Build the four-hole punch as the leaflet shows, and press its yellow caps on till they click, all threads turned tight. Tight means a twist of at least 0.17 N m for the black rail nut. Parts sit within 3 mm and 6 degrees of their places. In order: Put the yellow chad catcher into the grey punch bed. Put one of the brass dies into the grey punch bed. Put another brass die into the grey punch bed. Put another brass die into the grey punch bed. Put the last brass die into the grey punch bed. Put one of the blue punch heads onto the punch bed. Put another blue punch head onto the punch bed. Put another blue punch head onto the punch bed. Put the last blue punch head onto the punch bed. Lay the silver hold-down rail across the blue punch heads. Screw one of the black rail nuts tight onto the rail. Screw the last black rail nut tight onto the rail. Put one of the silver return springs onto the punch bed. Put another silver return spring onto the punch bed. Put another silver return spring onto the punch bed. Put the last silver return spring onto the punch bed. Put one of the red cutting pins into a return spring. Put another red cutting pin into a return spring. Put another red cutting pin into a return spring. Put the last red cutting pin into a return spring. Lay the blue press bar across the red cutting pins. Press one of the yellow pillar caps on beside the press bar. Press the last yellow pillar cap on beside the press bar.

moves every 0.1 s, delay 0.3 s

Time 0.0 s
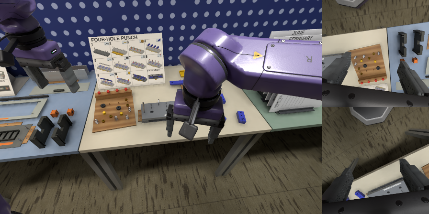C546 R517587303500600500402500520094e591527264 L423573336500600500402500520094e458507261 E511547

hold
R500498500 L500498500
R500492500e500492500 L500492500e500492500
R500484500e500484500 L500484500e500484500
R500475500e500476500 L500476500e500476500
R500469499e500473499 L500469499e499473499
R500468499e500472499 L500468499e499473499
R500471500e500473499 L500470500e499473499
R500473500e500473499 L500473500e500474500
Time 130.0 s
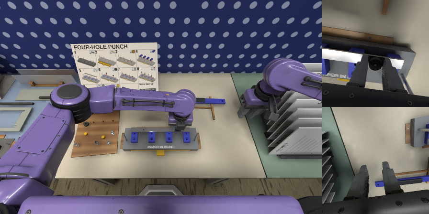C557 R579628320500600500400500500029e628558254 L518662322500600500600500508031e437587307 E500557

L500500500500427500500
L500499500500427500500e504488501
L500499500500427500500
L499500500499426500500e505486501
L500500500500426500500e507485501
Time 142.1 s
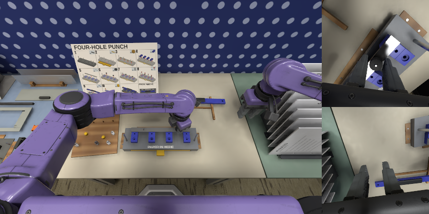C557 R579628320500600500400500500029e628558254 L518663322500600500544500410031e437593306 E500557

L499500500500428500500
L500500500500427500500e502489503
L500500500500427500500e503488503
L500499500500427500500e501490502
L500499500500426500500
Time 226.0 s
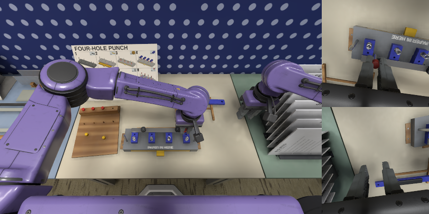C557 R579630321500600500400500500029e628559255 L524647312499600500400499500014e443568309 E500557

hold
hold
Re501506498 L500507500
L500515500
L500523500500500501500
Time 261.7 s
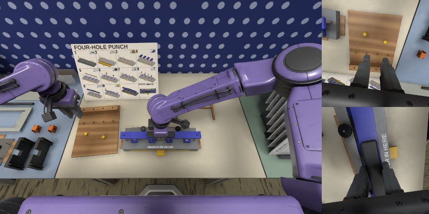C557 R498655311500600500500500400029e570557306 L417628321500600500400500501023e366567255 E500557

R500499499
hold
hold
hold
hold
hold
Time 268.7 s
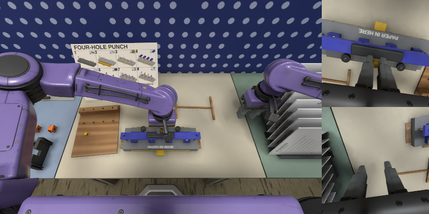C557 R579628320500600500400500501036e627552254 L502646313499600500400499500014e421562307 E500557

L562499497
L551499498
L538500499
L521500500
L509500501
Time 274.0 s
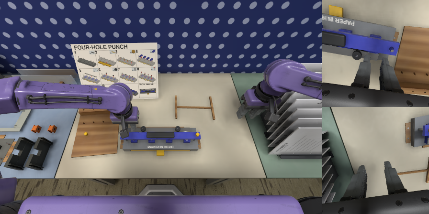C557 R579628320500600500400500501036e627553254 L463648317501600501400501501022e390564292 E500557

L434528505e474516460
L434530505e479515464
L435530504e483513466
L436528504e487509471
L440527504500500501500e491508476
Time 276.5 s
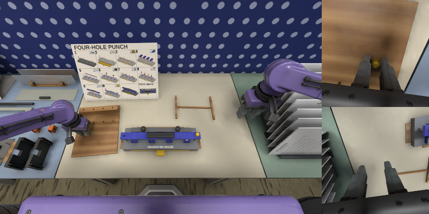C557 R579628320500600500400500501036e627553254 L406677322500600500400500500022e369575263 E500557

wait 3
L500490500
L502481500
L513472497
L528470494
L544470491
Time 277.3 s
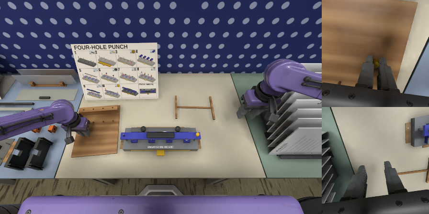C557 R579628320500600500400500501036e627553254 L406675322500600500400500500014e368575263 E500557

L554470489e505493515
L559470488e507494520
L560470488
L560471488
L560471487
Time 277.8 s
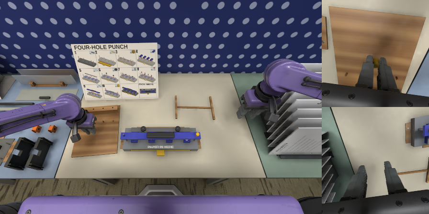C557 R579628320500600500400500501036e627552254 L421663319500600500400500500014e368572263 E500557

L560473487
L557475488e527485537
L547481490e525489531
L535487492
L520493496
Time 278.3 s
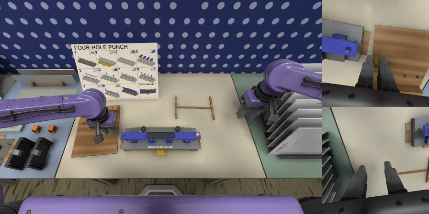C557 R579628320500600500400500501036e627553254 L449649313499600500400499500014e378566279 E500557

L509497498
hold
hold
hold
L500507500
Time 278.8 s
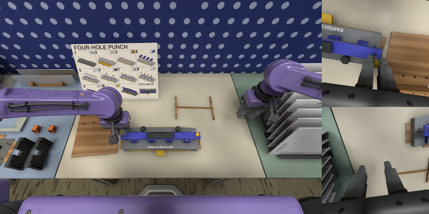C557 R579628320500600500400500501036e627553254 L458646311500600500400500500014e383563285 E500557

L500514500
L500517500
L500516500
L500513500
L500512500
L500511500
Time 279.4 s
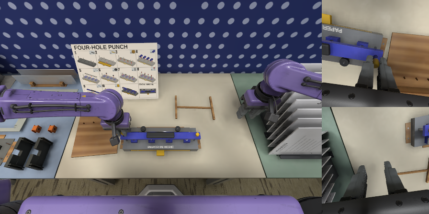C557 R579628320500600500400500501036e627553254 L458650311500600500400500500014e384565287 E500557

L500510500
L500509500e499508500
L500509500500500500500e499508500
hold
L500508500
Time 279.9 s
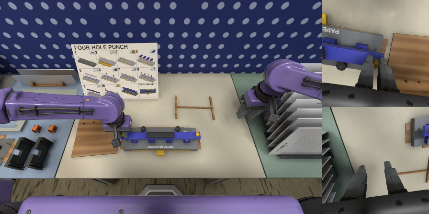C557 R579628321500600501400500501036e627553255 L458654312500600500400500500014e385566288 E500557

L500506500
L500503500
L500500500
L500497500
hold
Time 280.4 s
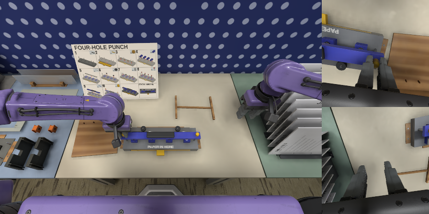C557 R579628321500600501400500501036e627553255 L458654312500600501400500500014e384567288 E500557

hold
hold
L500497500500500500510
L500497500500500500508
hold
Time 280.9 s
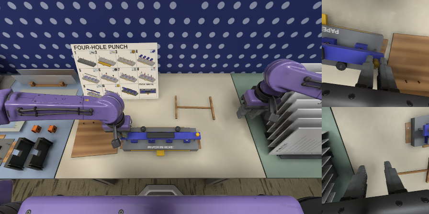C557 R579628320500600500400500501036e627553254 L458653311500600500400500500014e384567287 E500557

hold
L500499499
L499491500
L496482501
L482475504
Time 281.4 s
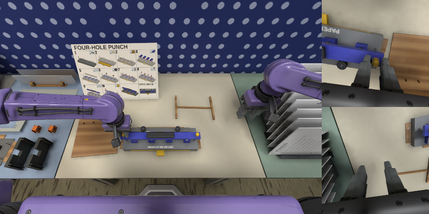C557 R579628320500600500400500501036e627553254 L458653311500600500400500500022e384566287 E500557

L466473508e474495468
L451473511e467500456
L444473513500500500540
L442474513500500500540
L442474514500501500540
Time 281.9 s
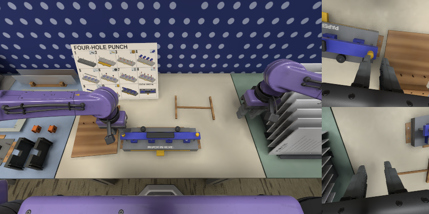C557 R579628320500600500400500501036e627553254 L453645312500600500400500500022e379564281 E500557

L444475513499501501540
L447476512499500501540
L456481510499500501534
L467486508
L481493505
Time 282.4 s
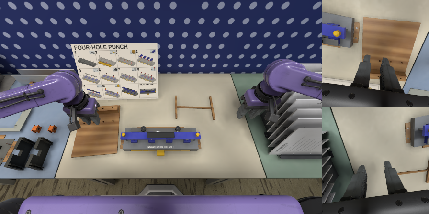C557 R579628320500600500400500501036e627553254 L427633319501600501400501501052e367566259 E500557

L492497502
hold
hold
hold
hold
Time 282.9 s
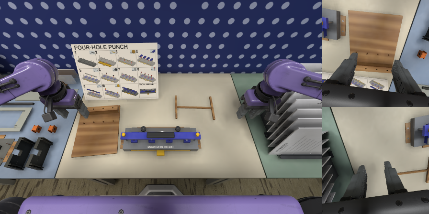C557 R579628320500600500400500501036e627553254 L417628321500600500400500501070e366567255 E500557

hold
hold
hold
hold
hold
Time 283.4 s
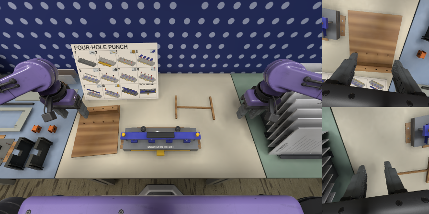C557 R579628320500600500400500501036e627553254 L417628321500600500400500501070e366567255 E500557

hold
hold
hold
hold
hold
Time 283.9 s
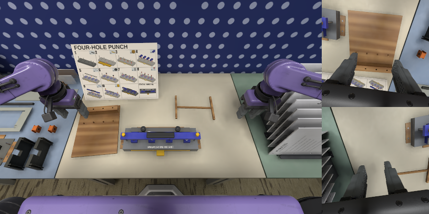C557 R579628320500600500400500501036e627553254 L417628321500600500400500501070e366567255 E500557

done
